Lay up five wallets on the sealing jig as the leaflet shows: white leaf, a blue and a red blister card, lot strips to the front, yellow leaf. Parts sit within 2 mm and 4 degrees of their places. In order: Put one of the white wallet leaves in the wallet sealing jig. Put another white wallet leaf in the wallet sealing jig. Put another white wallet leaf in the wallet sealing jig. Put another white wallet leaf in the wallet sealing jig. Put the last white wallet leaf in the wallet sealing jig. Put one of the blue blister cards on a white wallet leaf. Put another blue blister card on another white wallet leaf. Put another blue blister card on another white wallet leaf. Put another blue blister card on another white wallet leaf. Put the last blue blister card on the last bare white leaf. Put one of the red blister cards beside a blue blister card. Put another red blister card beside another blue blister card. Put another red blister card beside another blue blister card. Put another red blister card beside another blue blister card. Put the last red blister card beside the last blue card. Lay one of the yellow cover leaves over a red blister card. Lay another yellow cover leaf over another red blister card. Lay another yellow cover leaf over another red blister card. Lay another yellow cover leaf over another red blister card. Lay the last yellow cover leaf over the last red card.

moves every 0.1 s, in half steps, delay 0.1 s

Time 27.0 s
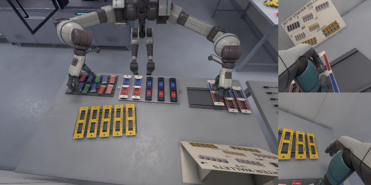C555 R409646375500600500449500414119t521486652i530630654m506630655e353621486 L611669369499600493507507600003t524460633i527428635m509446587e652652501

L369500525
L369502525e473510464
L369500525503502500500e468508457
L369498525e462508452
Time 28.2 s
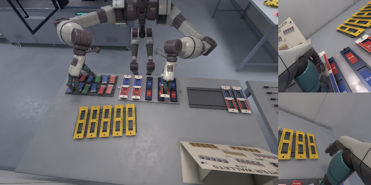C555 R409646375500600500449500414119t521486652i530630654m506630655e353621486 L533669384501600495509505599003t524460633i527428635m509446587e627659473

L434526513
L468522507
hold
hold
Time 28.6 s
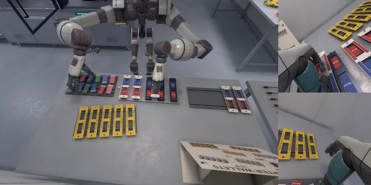C555 R409646375500600500449500414119t521486652i530630654m506630655e353621486 L521673386502600495509505599003t524460633i527428635m509446587e618662467

hold
hold
L473502501504496501500
L446504502506494502500
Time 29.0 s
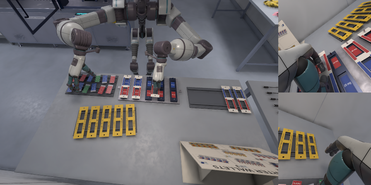C555 R409646375500600500449500414119t521486652i530630654m506630655e353621486 L521673386502600495509505599003t524460633i527428635m509446587e618662467

L435510503506494500500t501498500i500501500
L449516501504496498500e460502476
L472518502e479502488
L492514501500498500500
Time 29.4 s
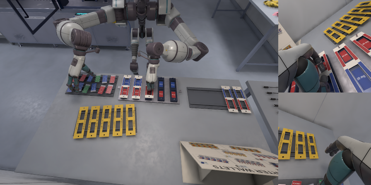C555 R409647375500600500449500414119t521486652i530630654m506630655e353621486 L510675387502600499506501600002t524460633i527428636m509446587e609663462

L500510500
L500510500
L499512502
L500514500
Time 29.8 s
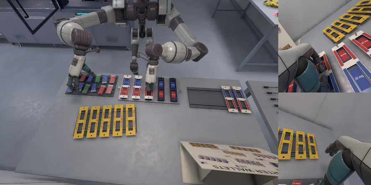C555 R409646375500600500449500414119t521486652i530630654m506630655e353621486 L510677387502600499505501600002t524459633i527428636m509446587e608664461

L500512500
L500512500
Lt500500501i500501499
Li500500501
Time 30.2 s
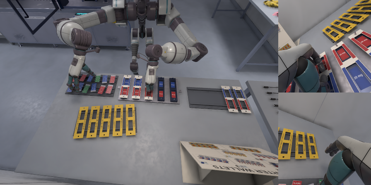C555 R409646375500600500449500414119t521486652i530630654m506630655e353621486 L510678387501600499505501600002t524459632i527427636m509446587e608665462

Lt500501500i500499500
Lt500502500
Lt500503501i500498500
Lt500505501i499496500
Lt501508502i499491500m500500502
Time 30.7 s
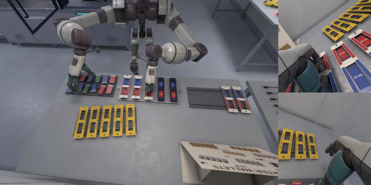C555 R409646375500600500449500414119t521486652i530630654m506630655e353621486 L510679387501600499505501600005t524461632i527425636m509446587e608665462

Lt501508501i499492500m500500503
Lt500503501i499496500m500500504
Lt500499500m500500503
Lt499497500i500501500
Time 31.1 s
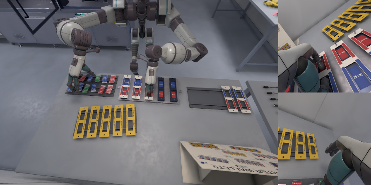C555 R409646375500600500449500414119t521486652i530630654m506630655e353621486 L510680387501600499505501600016t524468634i526417636m509446591e608665462

Lm500500501
hold
Lt500499500
hold
L500498500502500501500
L501494498502502504500
L501492498t500498500i500504500
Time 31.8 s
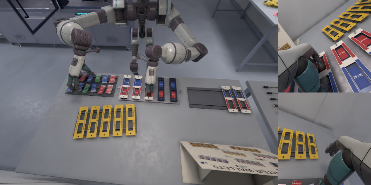C555 R409646375500600500449500414119t521486652i530630654m506630655e353621486 L510679387501600499505501600013t524465634i526418636m509446592e608665462

L500496500500502503500t501496500i501506500
Lt500496500
L500500500i501506500
hold
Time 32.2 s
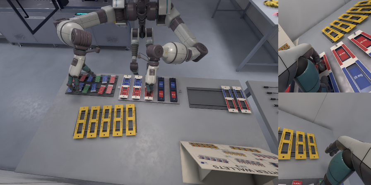C555 R409646375500600500449500414119t521486652i530630654m506630655e353621486 L510679387499600500506500600007t524462634i526423636m509446592e609665462

Lt500503499i500501499
Lt500502499i500500499m500500499
Lt500499499i500502499m500500497
hold
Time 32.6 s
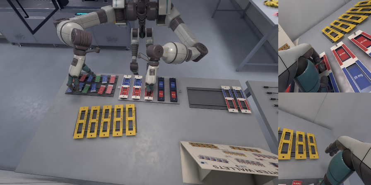C555 R409646375500600500449500414119t521486652i530630654m506630655e353621486 L510678387499600500506500600007t524463633i527426635m509446592e609665462

Lt500499500i500500501m500500502
Lt500499500
Lt500498500i500501500m500499500
Lm500500497
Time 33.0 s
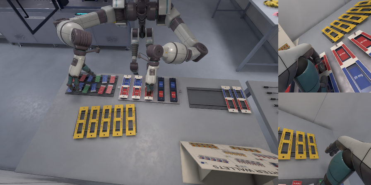C555 R409646375500600500449500414119t521486652i530630654m506630655e353621486 L510678387499600500506500600005t524462633i527427636m509446592e609665462

Lt500498500i500502499m500500496
hold
L500498500m500500498
hold
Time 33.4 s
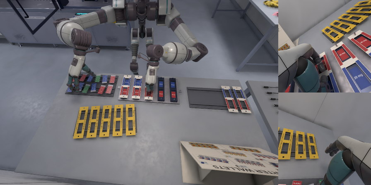C555 R409646375500600500449500414119t521486652i530630654m506630655e353621486 L510678387499600500506500600004t524460633i527427636m509446589e609665462

L501498498500502500500
L501498498
L501500498500502500500
L500502500500502500500
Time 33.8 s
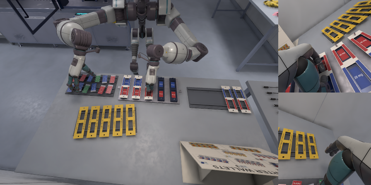C555 R409646375500600500449500414119t521486652i530630654m506630655e353621486 L510678387499600500507500600003t524460633i527428635m509446588e609665463

L500504500497502500500
L500504500
L500506500494500500500
L500506500494498500500
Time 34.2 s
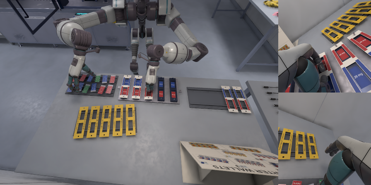C555 R409646375500600500449500414119t521486652i530630654m506630655e353621486 L510678387499600498508502600003t524460633i527428635m509446588e609666463

L500508500492498501500
L500508500492500501500
Lt500499500i500501500
L500502500497500500500t500500499i500499500
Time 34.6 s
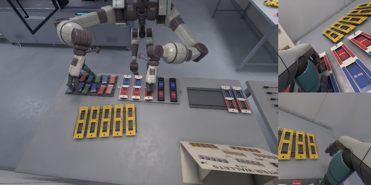C555 R409646375500600500449500414119t521486652i530630654m506630655e353621486 L510679387499600493508507599003t524460633i527428635m509446588e611667464

Lt500501500
Lt500502500i500498500
Li500498500
Lt500504500i499496500m500500501
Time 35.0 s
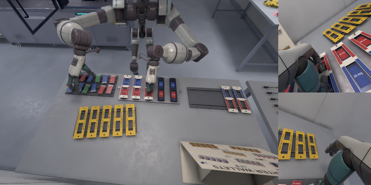C555 R409646375500600500449500414119t521486652i530630654m506630655e353621486 L510680386499600492508508599004t524461633i527427635m509446588e611667465

Lt500507501i499492500m500500502
Lm500500503
Lt500502501m500500504
Lt500499500
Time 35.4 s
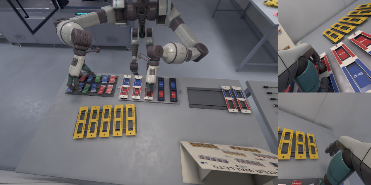C555 R409646375500600500449500414119t521486652i530630654m506630655e353621486 L510680386499600492508508599014t524467633i526420635m509446589e611667465

Lt500498500
hold
hold
L503476500
L513454498e505472494
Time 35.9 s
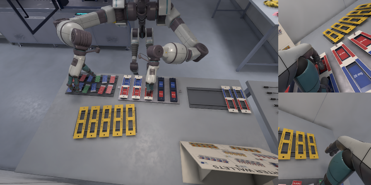C555 R409646375500600500449500414119t521486652i530630654m506630655e353621486 L510680387499600492508508599013t524466633i526418636m509446592e611667465

L543442492e527464505
L580450486e552468523
L613468481m500500501e572478542
L627486479e578486556
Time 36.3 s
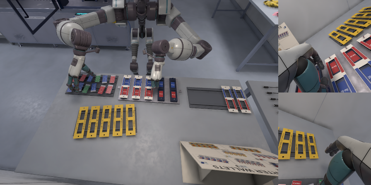C555 R409647375500600500449500414119t521486652i530630654m506630655e353621486 L520669385499600492508508599013t524466634i526418636m509446592e616662466

L632500478e580490563
L630500479500502500500
L630502479
L630500479
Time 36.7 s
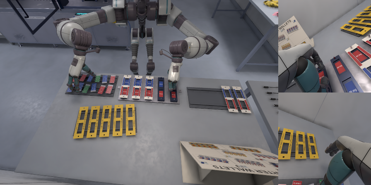C555 R409647375500600500449500414119t521486652i530630654m506630655e353621486 L546668381499600492509508599013t524466634i526418636m509446593e631659477

L630502479e556484558
L632500478502500501500e551478554
L630500479
L630500479
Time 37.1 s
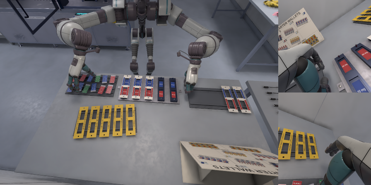C555 R409646375500600500449500414119t521486652i530630654m506630655e353621486 L572669376498600493509507599013t524466634i526418636m509446593e643656489

L630500479
L630500479
L629500478e526482535
L629502478
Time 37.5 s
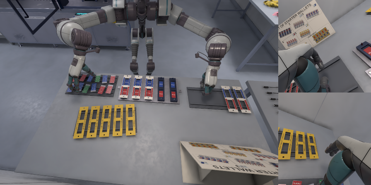C555 R409646375500600500449500414119t521486652i530630654m506630655e353621486 L598668372498600493509507599013t524466634i526418636m509446593e650654498

L630500479498502499500
L629502481
L627502479
L620506481
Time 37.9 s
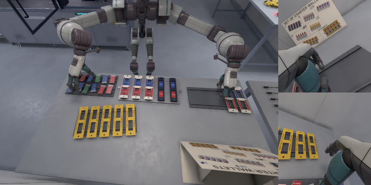C555 R409646375500600500449500414119t521486652i530630654m506630655e353621486 L624669368498600493511507599013t524466634i526418636m509446593e653652503

L598512483e501494498
L570518488e501494498
L536514494
hold
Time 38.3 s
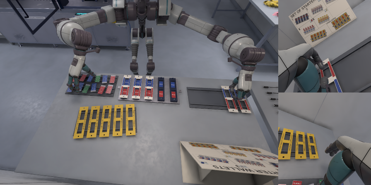C555 R409646375500600500449500414119t521486652i530630654m506630655e353621486 L642671365498600493511507599013t524466634i526418636m509446593e653651503

hold
hold
hold
L500526500
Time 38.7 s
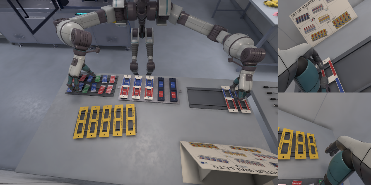C555 R409646375500600500449500414119t521486652i530630654m506630655e353621486 L643671365498600493510507599013t524466634i526418636m509446593e653651503

L500550497503500500500
L498564499
L498552499
L500530500
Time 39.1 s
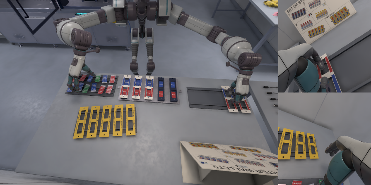C555 R409646375500600500449500414119t521486652i530630654m506630655e353621486 L643681364498600494510506599013t524466634i526418636m509446593e653653503

L502510501
hold
Lt500498500i500502500
Lt500495500i500505500
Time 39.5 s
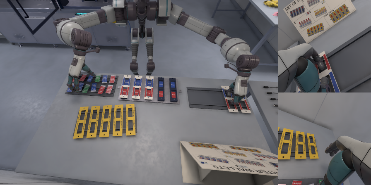C555 R409646375500600500449500414119t521486652i530630654m506630655e353621486 L643683364498600494510506599013t524466634i526418636m509446593e653654504

Li500505500
Li501505500
Li500505500
Lt500499500i500504500
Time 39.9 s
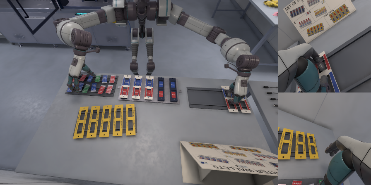C555 R409646375500600500449500414119t521486652i530630654m506630655e353621486 L643683364498600494510506599005t524461634i526424636m509446593e653655504

Lt500497500i500502500
Lt500500499i500501499
Li500502499m500500497
Lt500499499i500503499
Lm500500496
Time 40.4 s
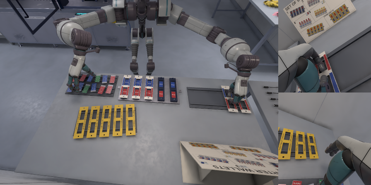C555 R409646375500600500449500414119t521486652i530630654m506630655e353621486 L643683364498600494510506599004t524461633i527427635m509446592e653654504

Lm500500497
hold
hold
L500482500m500500499
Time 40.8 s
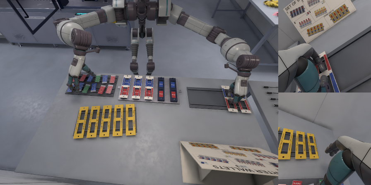C555 R409646375500600500449500414119t521486652i530630654m506630655e353621486 L643683364498600494510506599004t524461633i527427636m509446588e653654504

L496460499
L476434503
L451426508e502476494
L416442516e503482497
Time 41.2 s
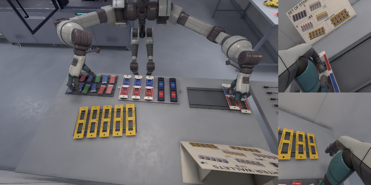C555 R409646375500600500449500414119t521486652i530630654m506630655e353621486 L640674365498600494510506599003t524460633i527428635m509446587e653653503

L388468521501498498500e500494497
L373490523e495504493
L372498525e492508488
L372500525503500500500e487510481
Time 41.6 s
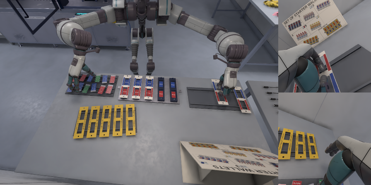C555 R409646375500600500449500414119t521486652i530630654m506630655e353621486 L618668369500600494509506599003t524460633i527428635m509446587e653651503

L370500524e482510475
L370500524503500500500
L370500524503498500500
L372500525
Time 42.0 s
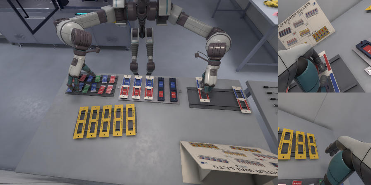C555 R409646375500600500449500414119t521486652i530630654m506630655e353621486 L592668374500600495509505600003t524460633i527428635m509446587e650653498

L372500525503500500500e463512453
L372500525503500500500e457508448
L370500524e451508443
L373502523503500500500e447512442
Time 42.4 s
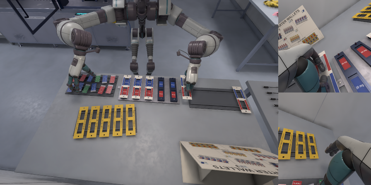C555 R409646375500600500449500414119t521486652i530630654m506630655e353621486 L567668379500600496508504600003t524460633i527428635m509446587e643655489

L380508524e446516446
L405518519e455516460
L436526514e471514475
L471522507
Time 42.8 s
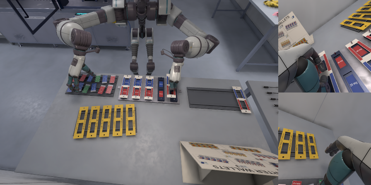C555 R409647375500600500449500414119t521486652i530630654m506630655e353621486 L545671384501600497507503600003t524460633i527428635m509446587e633658479

L490508502
hold
L500500500
hold
L486502501500498500500
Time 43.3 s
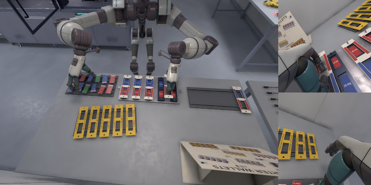C555 R409646375500600500449500414119t521486652i530630654m506630655e353621486 L542672384501600497508503600003t524460633i527428635m509446587e631659477

L460504500502498501500
L443508502504498501500
L443514502
L462516502t501498499
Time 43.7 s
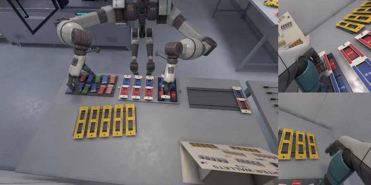C555 R409646375500600500449500414119t521486652i530630654m506630655e353621486 L536673385500600499507501600003t524460633i527428635m509446587e627661474

L482516500
L497512500
L500510500
L500510500
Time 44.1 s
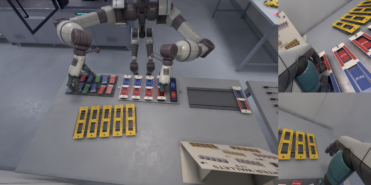C555 R409646375500600500449500414119t521486652i530630654m506630655e353621486 L531676385500600499506501600003t524460633i527428636m509446587e623663472

L499512502
L500514500
L500512500
L500508500t500499500
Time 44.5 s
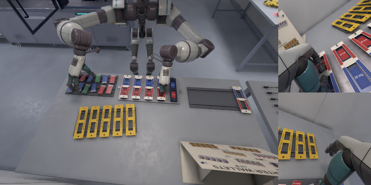C555 R409646375500600500449500414119t521486652i530630654m506630655e353621486 L531679385500600499506501600003t524460633i527428635m509446587e624664472

Lt500500501i500501500
Lt500501500i500499500
hold
Lt500502500i500498500
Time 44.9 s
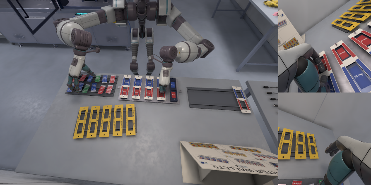C555 R409646375500600500449500414119t521486652i530630654m506630655e353621486 L531680385500600499506501600003t524461633i527428636m509446587e624664472

Lt500502500i500498500
Lt500505500i499495500
Lt500505500i499492500m500500503
Lt500503500m500500504
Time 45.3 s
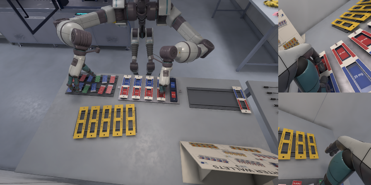C555 R409646375500600500449500414119t521486652i530630654m506630655e353621486 L531680385500600499506501600008t524463633i527425636m509446587e624664472

Lt501500500m500500504
Lm500500503
Lt500499500
hold
